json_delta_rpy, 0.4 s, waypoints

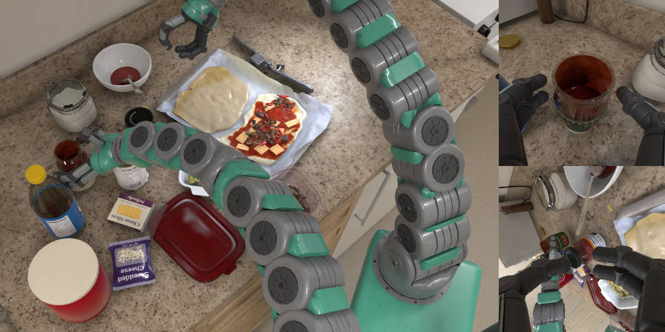R 735 -392 188, 40 62 -68, -47 -49 -73, 23, tips 0 -21 129, 12 19 130, -12 20 131. L 837 -89 98, 84 15 -53, 17 -98 0, 83, tips 0 51 145, 12 -49 147, -12 -49 147. Camera 280 338 1071, 17 -50 -85, -92 -38 4

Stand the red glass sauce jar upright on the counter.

{"right": {"position": {"x": 0.0, "y": 0.0, "z": -0.2}, "index": {"index_x": 0.0, "index_y": -0.3, "index_z": 0.4}, "middle": {"middle_x": 0.0, "middle_y": 0.1, "middle_z": -0.1}}, "left": {"position": {"x": -57.8, "y": -9.2, "z": 88.1}, "rotation": {"roll": 0.1, "pitch": 0.1, "yaw": 0.1}, "thumb": {"thumb_x": 0.0, "thumb_y": -0.1, "thumb_z": 0.0}, "index": {"index_x": 0.0, "index_y": -0.4, "index_z": 0.0}, "middle": {"middle_x": 0.0, "middle_y": -0.9, "middle_z": -0.1}}}
